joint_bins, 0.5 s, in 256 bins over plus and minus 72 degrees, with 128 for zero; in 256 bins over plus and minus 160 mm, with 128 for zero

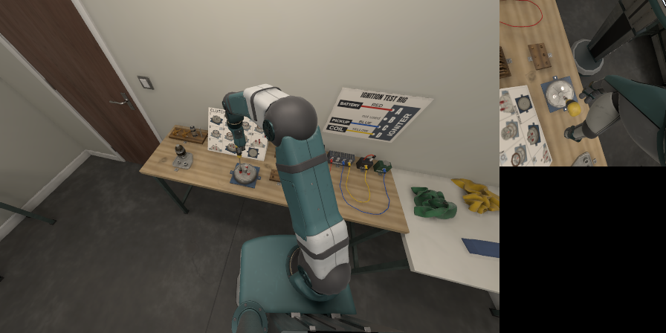R joints -26 37 84 59 -171, 597 241 334, 57 18 -80, -76 -24 -60, 66, tips 15 6 125, 24 87 125, 6 87 125. Torso joints 833. Base. Head 1 54. Camera 13 174 925, 59 1 -81, 2 -100 0

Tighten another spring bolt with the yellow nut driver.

128 135 130 119 128 176 128 128 128 128 128 128 128 128 128 128 128 128 128 128 128
